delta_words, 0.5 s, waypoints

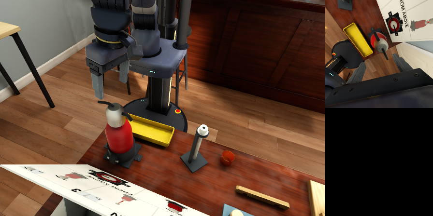R -119 315 390, -13 99 -3, -51 -9 -86, 81. Camera 590, 3 71 70, 100 -4 0

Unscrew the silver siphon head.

R near 28 tipnear 1 cw 25 tipright 8
